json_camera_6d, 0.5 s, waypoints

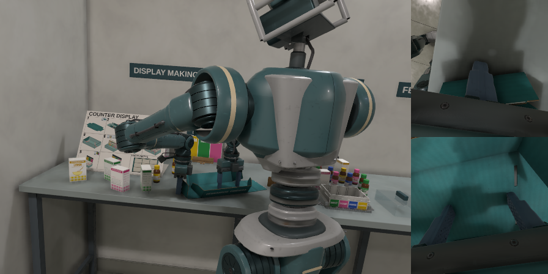R 102 214 1256, -7 97 21, 90 -3 44, 81. L -110 221 1158, -13 97 19, -3 -19 98, 0. Base. Camera 482, 7 -97 -21
{"right": {"position": [0.102, 0.214, 1.256], "rotation": [-0.433, -0.223, 0.874, 0.899, -0.033, 0.437], "gripper": 0.081}, "left": {"position": [-0.110, 0.221, 1.158], "rotation": [-0.991, -0.122, -0.052, -0.028, -0.191, 0.981], "gripper": 0.000}, "base": [0.000, 0.000, 0.000]}

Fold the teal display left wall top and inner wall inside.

{"right": {"position": [0.103, 0.223, 1.258], "rotation": [-0.432, -0.217, 0.875, 0.900, -0.042, 0.434], "gripper": 0.082}, "left": {"position": [-0.101, 0.210, 1.159], "rotation": [-0.980, -0.138, 0.140, 0.163, -0.166, 0.973], "gripper": 0.000}, "base": [0.000, 0.000, 0.000]}
